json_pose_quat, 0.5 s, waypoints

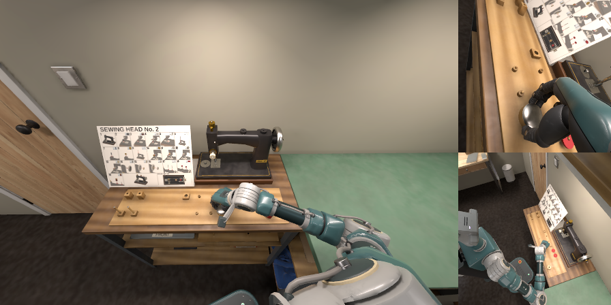R 423 -108 27, -1 0 -100, 87 50 -1, 39, tips 15 19 124, 24 72 125, 7 74 125, -10 41 63, -21 39 56. Base. Head -21 44. Camera 129 -33 653, 68 -25 -69, -35 -94 0
{"arm": {"position": [0.423, -0.108, 0.027], "rotation": [0.002, -0.500, -0.866, 0.002], "gripper": 0.039, "thumb": [0.015, 0.019, 0.124], "index": [0.024, 0.072, 0.125], "middle": [0.007, 0.074, 0.125], "ring": [-0.010, 0.041, 0.063], "little": [-0.021, 0.039, 0.056]}, "base": [0.000, 0.000, 0.000], "head": [-0.360, 0.762]}

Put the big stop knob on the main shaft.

{"arm": {"position": [0.424, -0.113, 0.040], "rotation": [0.008, -0.506, -0.862, 0.001], "gripper": 0.024, "thumb": [0.016, 0.035, 0.121], "index": [0.023, 0.064, 0.124], "middle": [0.006, 0.066, 0.123], "ring": [-0.010, 0.042, 0.058], "little": [-0.021, 0.041, 0.053]}}
